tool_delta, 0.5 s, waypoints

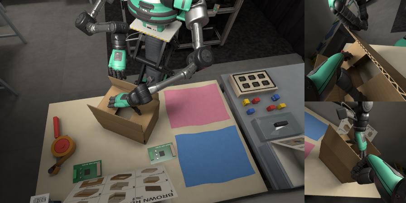R -137 656 534, -1 100 0, -11 0 -99, 0, tips 14 42 124, 21 51 126, 4 49 125, -13 50 122, -27 53 109. L -122 724 393, -2 100 -6, 90 -1 -45, 96, tips 14 25 116, 21 -118 116, 4 -119 117, -12 -120 114, -28 -115 94. Base. Camera 1711, 0 86 51, 100 0 0

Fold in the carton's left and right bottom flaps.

R496514502500500500501t501504499i499497499m500500500r500501500l500500500 L500500502500500500500t502499500i500501501m501500500r500500500l500500500 B500500500
